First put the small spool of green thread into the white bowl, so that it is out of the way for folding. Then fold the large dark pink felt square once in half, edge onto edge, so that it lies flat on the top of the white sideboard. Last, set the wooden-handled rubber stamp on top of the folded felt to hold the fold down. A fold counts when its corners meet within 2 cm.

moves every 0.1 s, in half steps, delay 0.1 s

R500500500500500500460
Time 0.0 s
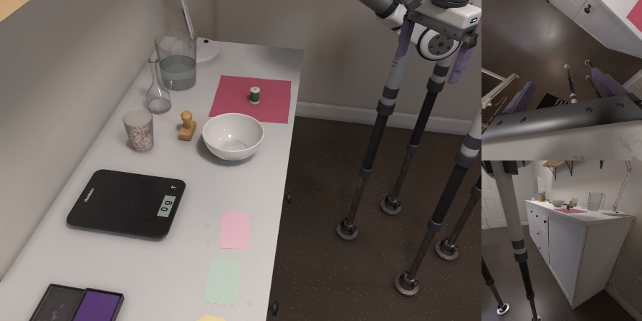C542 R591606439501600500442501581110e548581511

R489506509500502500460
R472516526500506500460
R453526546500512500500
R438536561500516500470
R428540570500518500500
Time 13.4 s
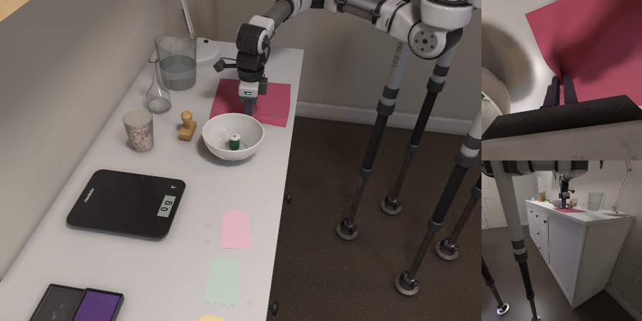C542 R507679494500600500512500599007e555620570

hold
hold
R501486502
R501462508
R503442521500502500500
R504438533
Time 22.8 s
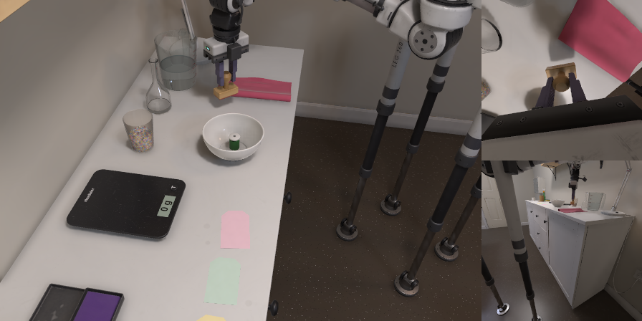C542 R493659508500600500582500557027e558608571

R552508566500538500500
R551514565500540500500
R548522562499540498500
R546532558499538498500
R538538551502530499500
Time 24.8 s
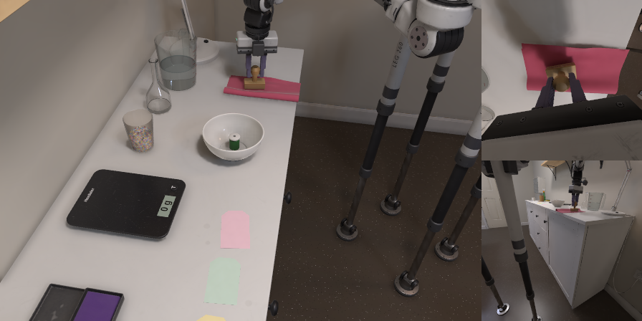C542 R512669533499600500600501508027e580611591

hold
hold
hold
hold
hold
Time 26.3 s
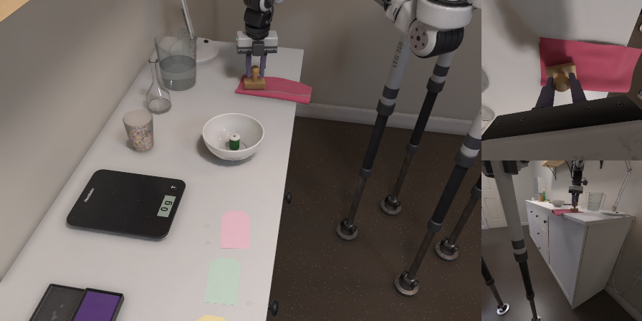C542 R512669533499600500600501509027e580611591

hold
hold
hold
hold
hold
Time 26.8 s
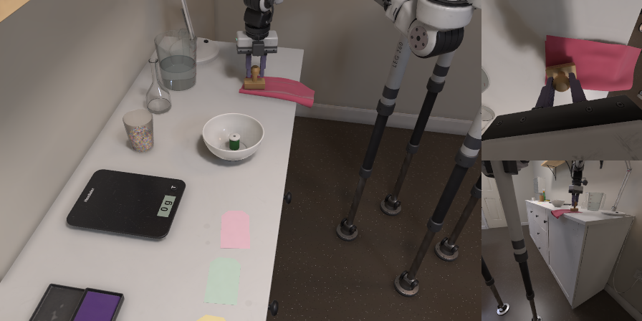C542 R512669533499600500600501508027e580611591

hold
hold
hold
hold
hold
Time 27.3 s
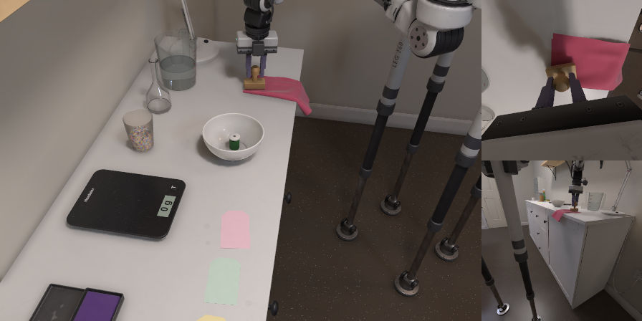C542 R512669533499600500600501509027e580611591

hold
hold
hold
hold
hold
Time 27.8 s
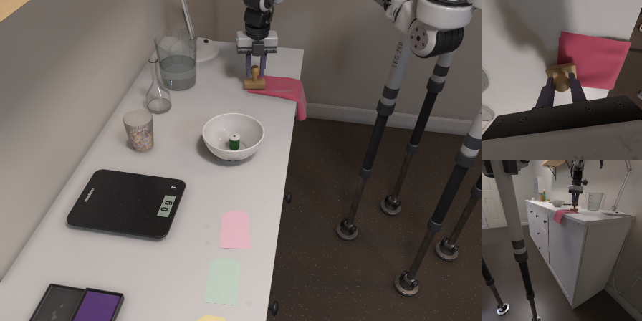C542 R512669532499600500600501509027e580611591

hold
hold
hold
hold
hold
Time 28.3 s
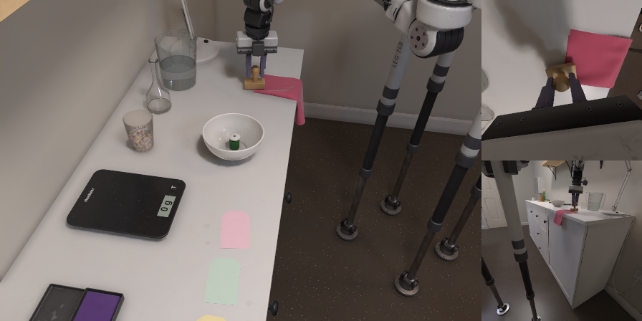C542 R512669532500600500600500509027e580611591

hold
hold
hold
hold
hold
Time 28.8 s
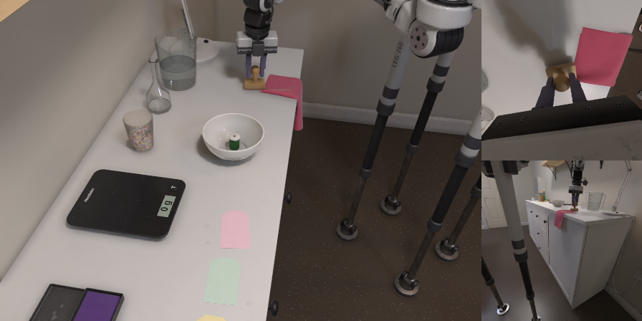C542 R512669533500600500600500509027e580611591

hold
hold
hold
hold
hold
R500500500
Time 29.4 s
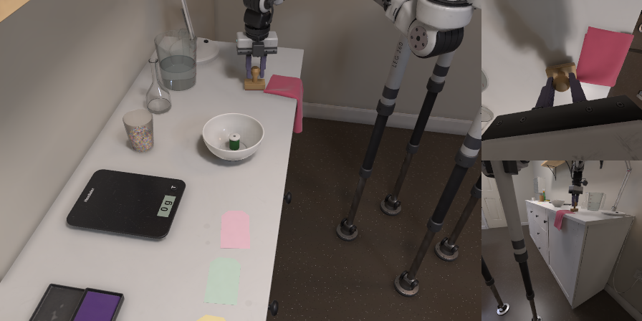C542 R512669532500600500600500509027e580611591

hold
hold
hold
hold
hold
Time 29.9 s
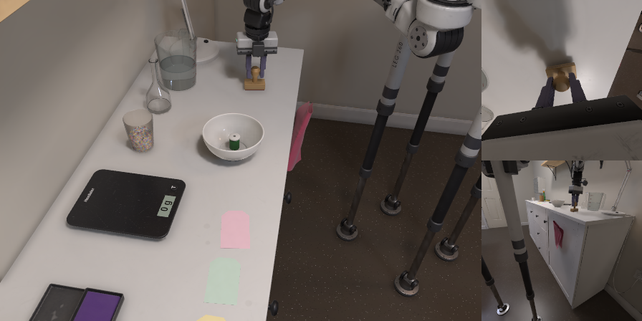C542 R512669532500600500600500509027e580611591

hold
hold
hold
hold
hold
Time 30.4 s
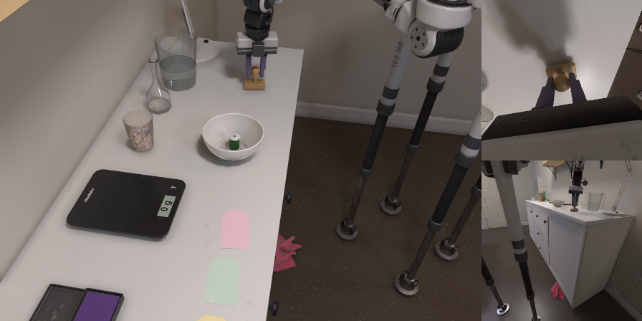C542 R512669532500600500600500509027e580611591

hold
hold
hold
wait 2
R500476500
R497452497500498500500
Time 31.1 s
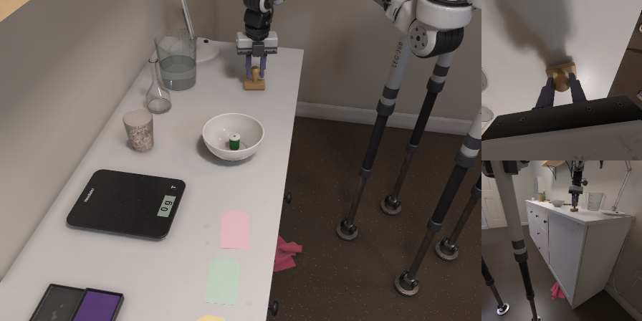C542 R512669532500600500600500509027e580611591

R485440482500488500500
R470450463500476500500
R460472450500466500500
R456490445500462500500
R457498443500460500500
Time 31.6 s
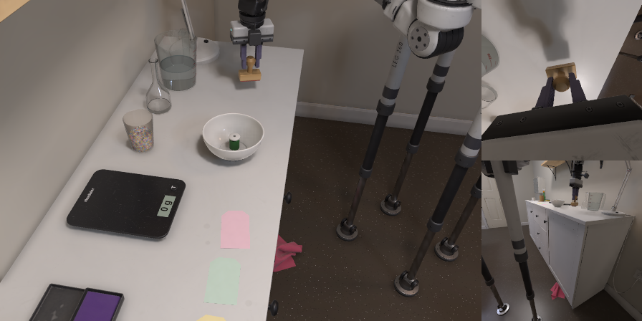C542 R507658526500600500597500523027e574606586

R457500443500460500500
R457500443500462500500
R455500444500462500500
R455500444501462502500
R455502444501460502500
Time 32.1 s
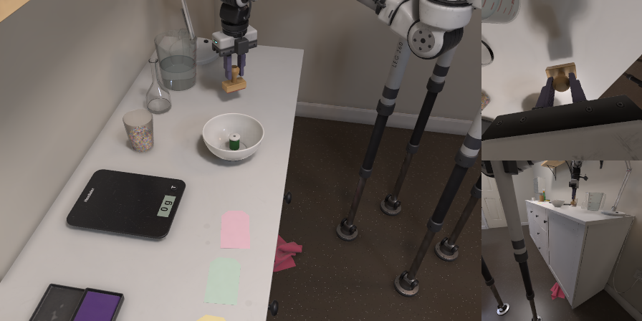C542 R496658512500600500584500555027e561608574

R457502443501460502500
R457500443500460500500
R455500444500462500500
R455500444500462500500
R457500443501462502500
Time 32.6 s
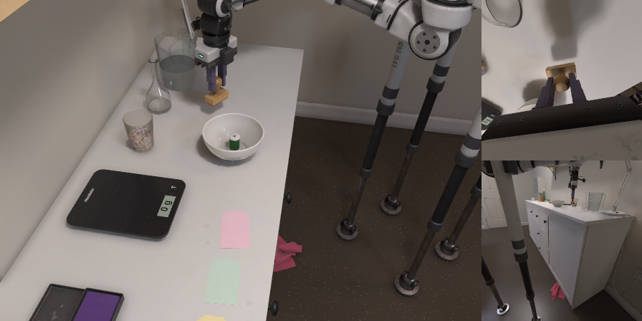C542 R485658498500600500560500580027e549609559

R457500443501462502500
R455500444500460500500
R455500444500460500500
R457508445501462502500
R462518449501466502500
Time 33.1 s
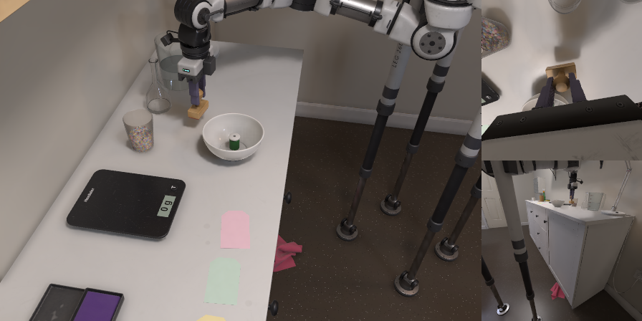C542 R474659483501600500529500596027e541611541

R474536468500478500500
R487550486500490500500
R497548497
R499532498
R500516500
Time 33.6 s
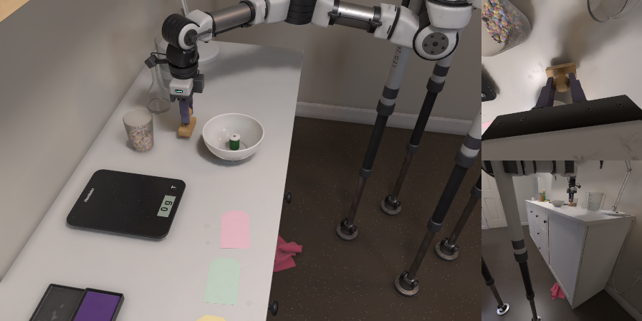C542 R468668476500600500513500599027e538616532

hold
hold
hold
R500500500500500500520
hold
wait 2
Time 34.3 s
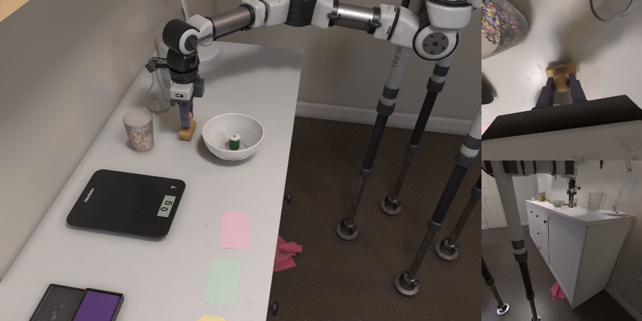C542 R468670476500600500513500599027e538617532

hold
hold
R500496500
R500474500
R502446499
R510422498
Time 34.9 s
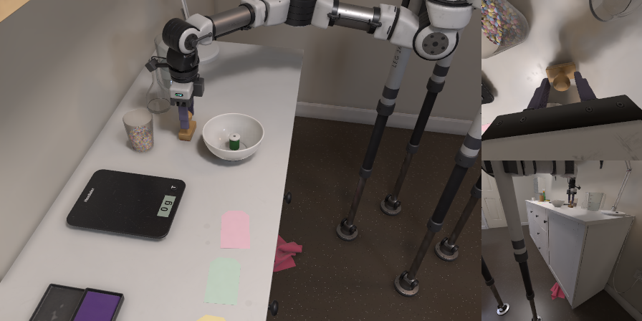C542 R468668476500600500513500599047e538616532

R527418497498504501500
R561440494500508500500
R594470490500514500500
R612492486500516500500
R619498486499516498500
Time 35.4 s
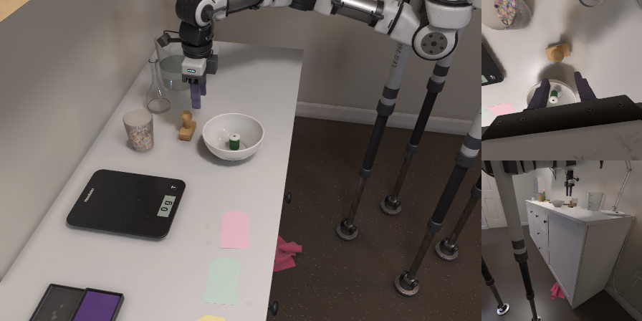C542 R479652475499600500518500598047e541607539

R621500485499516498500
R621502485499518498500
R621502485499518498500
R621504487499516498500
R621508496499516498500
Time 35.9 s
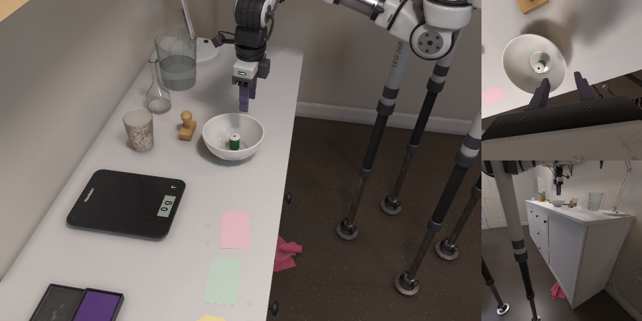C542 R509652471499600500532500595047e547604552

R619518506499518498500
R613530521499518498500
R608540535498518496500e528516553
R601548544498518496500e533520558
R595554549499518498500e535522559
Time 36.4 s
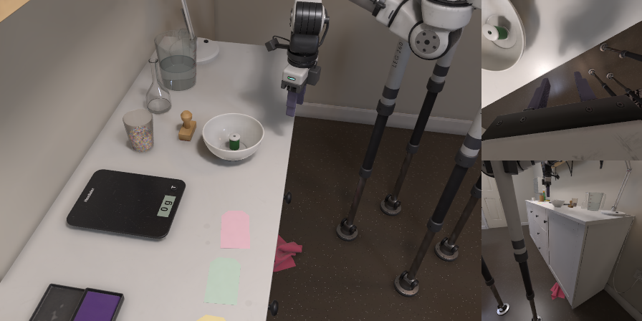C542 R538657474499600500546500589047e553604563

R586566549499520498500
R573580544499522498500
R552596532499524498500
R534608522499526498500
R522614519499528498500
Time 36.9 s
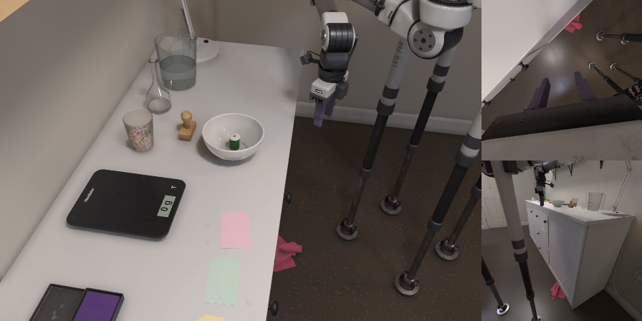C542 R557675485499600500561501579047e560611575

R515614524500528500500
R515610533500528500500
R516606541500528500500
R517604547500528500500
R516604550500526500500e543562537
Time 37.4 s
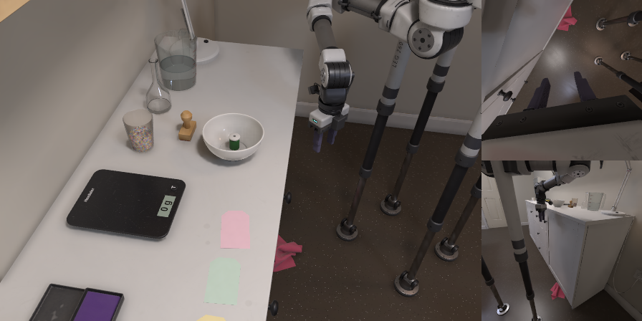C542 R561704492500600500579500561047e563624580

R515604552500526500500e550564539
R515604552500528500500e553562535
R512604552500528500500e553558529
R511604550500528500500
R510604551500528500500
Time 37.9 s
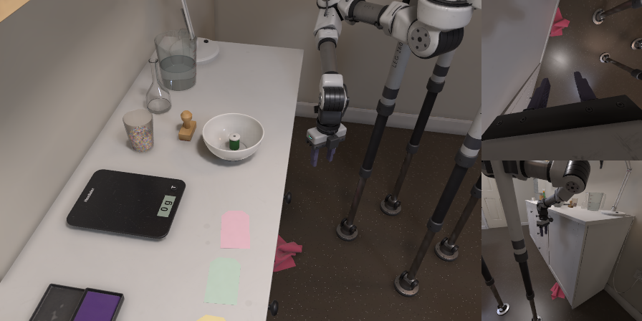C542 R565731505500600500591500541047e576639589

R510606551500528500500
R508606547500526500500e554558513
R509608544500524500500
R506610537501522502500
R504614529501516502500
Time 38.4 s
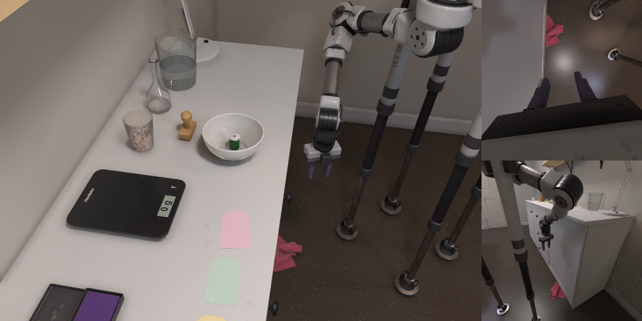C542 R567759517500600500598500518047e588654592

R503616516500510500500e521570478
R501616508e533584472
R501616502e552598465
R499616498e560598458
R497614499e550590451
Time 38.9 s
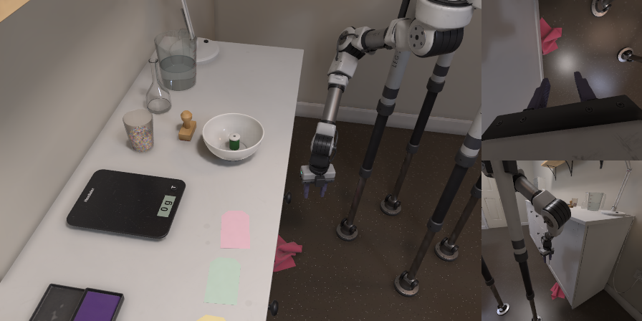C542 R568788522501600500600499510047e597673586

R497610499e533574448
R498588501501500502500e515554456
R500562500e505534467
R500532500
hold
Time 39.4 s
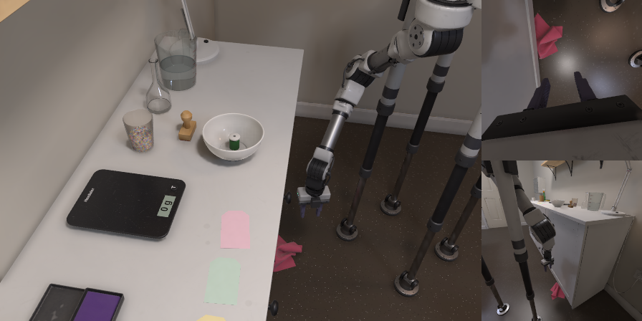C542 R568813522500600500600500510047e604690575

hold
hold
R500504500
R500514500e500514500
R500530500e501530502
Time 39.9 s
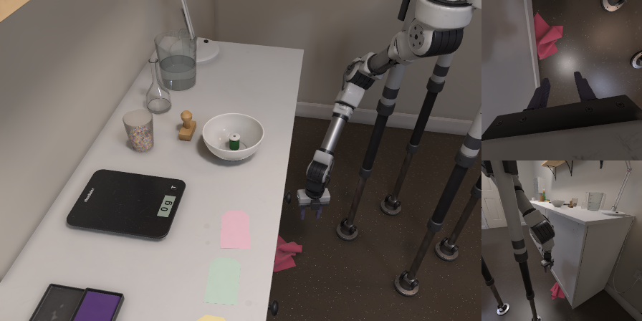C542 R568815522500600500600500510047e604691574

R500546500e500544500
R500554500e498548496
R500554500e498548496
R500548500e499546498
R500542500e501542502
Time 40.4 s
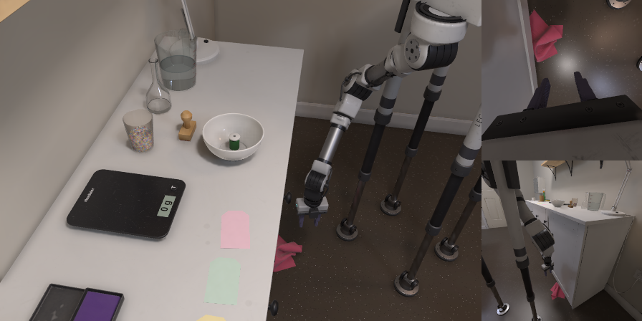C542 R568827522500600500600500510047e603702573

R500540500e501542502
R500544500e501544502
R500542500e501544502
R500534500e501540506
Re501524508
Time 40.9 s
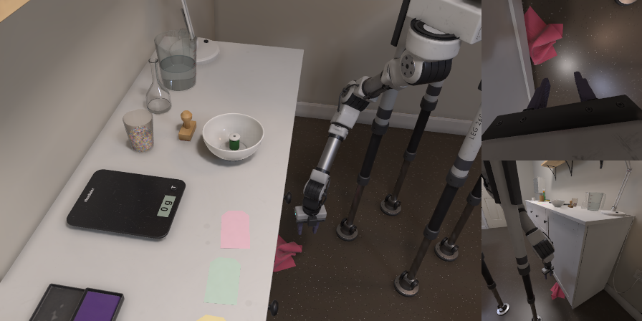C542 R568838522500600500600500510047e604713573

R500506500
hold
hold
hold
hold
R494520501500508500500
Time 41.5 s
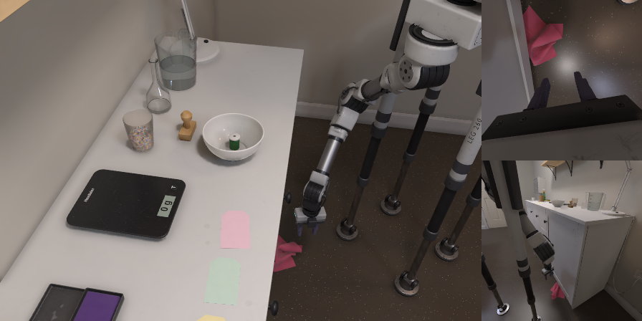C542 R568839522500600500600500510047e604716574

R487542501503518501500
R481566502504528500500
R477578504506534499500e478542433
R475584503506536499500e458538422
R475582503507534501500e462536416
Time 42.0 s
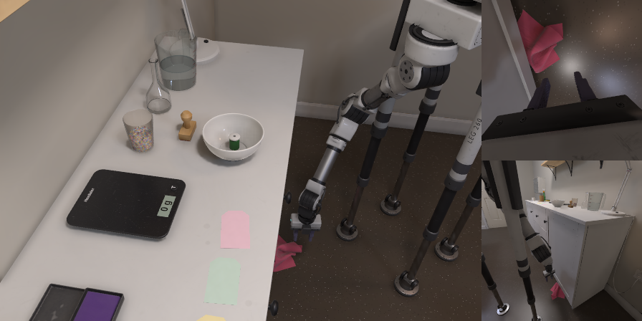C542 R565851522501600503600499492047e603723565

R481566502504528500500e473530426
R487546501503522501500e485522443
R492524501503512501500e493512470
Re500506489
hold
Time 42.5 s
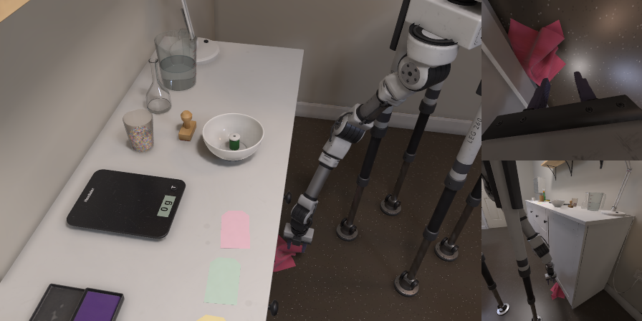C542 R561866522502600506595500470047e596729548

hold
hold
R500502500
R500508500e500506500
R500512500e500510500
Re501508502
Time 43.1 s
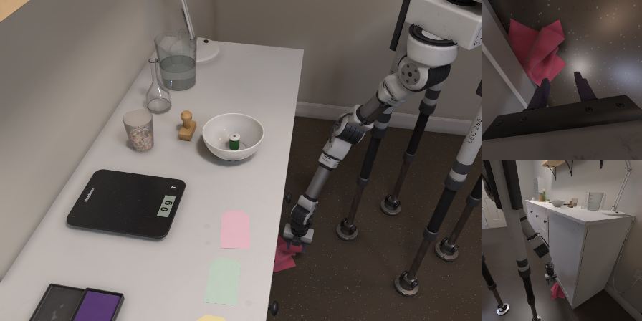C542 R561866522502600507595500470047e596730548

hold
hold
hold
hold
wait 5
Re480492505
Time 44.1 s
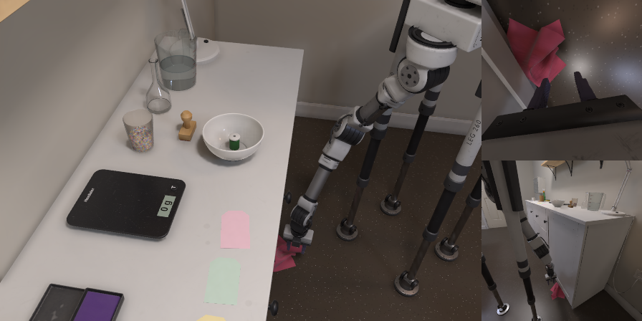C542 R561867523502600507595500470047e596731548

Re460484505
R501500502e452480502
Re454480495
R501500502e456482491
R501500502e473488493
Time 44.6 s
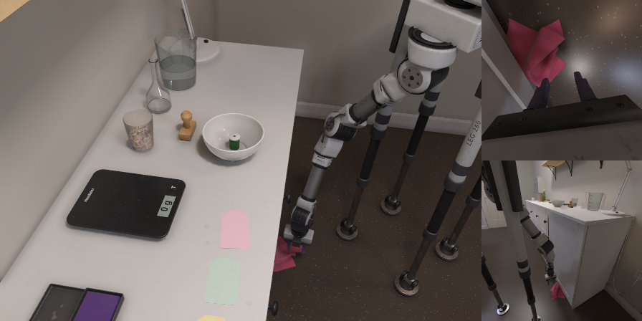C542 R561867522501600507595501470047e588728549

hold
hold
hold
R500504500
R500516500e498514501
R500532500e498532501
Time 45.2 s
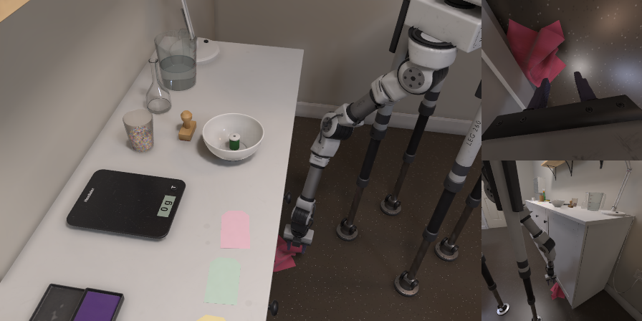C542 R561868523502600507595500470047e585726547

R500548500e501546497
R500556500e503552488
R500552500e502550490
R500546500e500546496
R500542500e501542502
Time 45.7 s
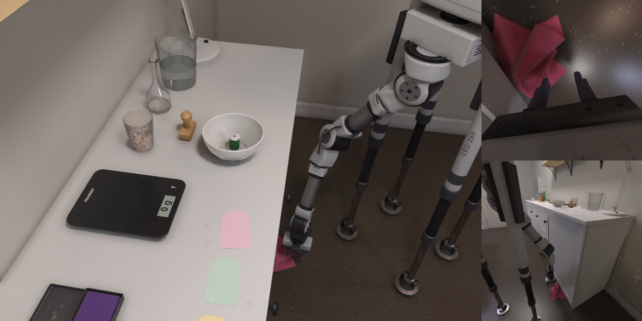C542 R561880523502600507595500470047e585737545

R500536500e498540510
R500522500e497526517
hold
hold
hold
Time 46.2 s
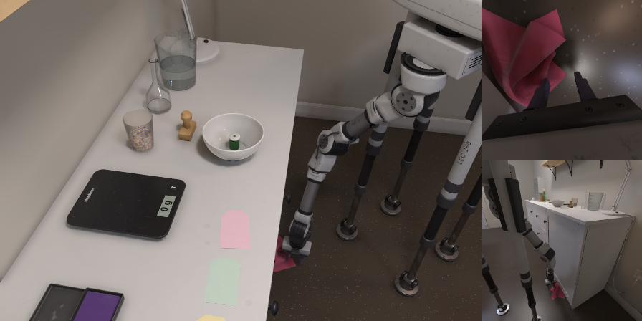C542 R561886523502600507595500470047e584745548

hold
hold
R497512499e509512487
R497524497e514520472
R498528496499500498500e509522461
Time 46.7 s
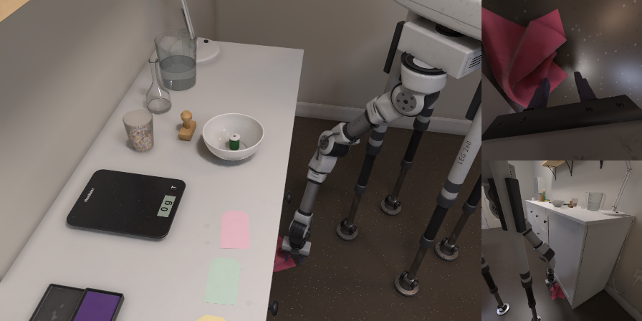C542 R561887523502600507595500470047e585746547

R497522499e501514462
R497518499e499510468
R499514498e499508474
R502510499e499506483
R500504500
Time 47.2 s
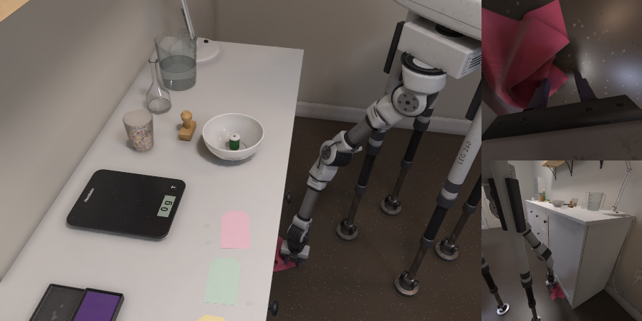C542 R561892522503600506596499470047e586749538

hold
hold
R500504500
R500506500
hold
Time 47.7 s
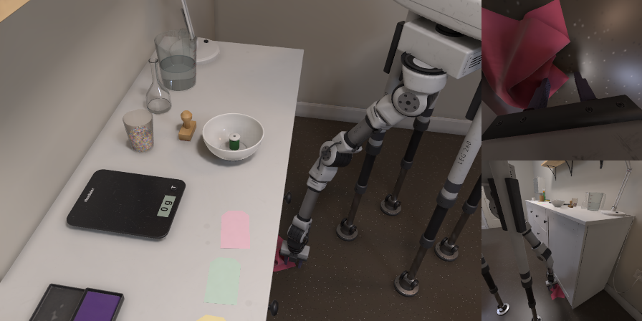C542 R560892522502600507595500470047e586749538

hold
R502506499499500498496
hold
hold
hold
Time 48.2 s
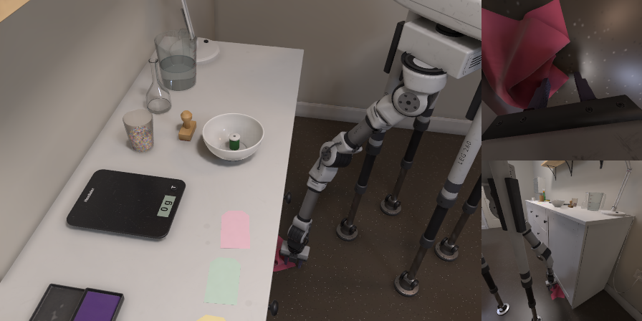C542 R560892522502600508595501469046e586749537

R506506499498498496496
hold
R510506498498500496496
hold
R512504497498500496496
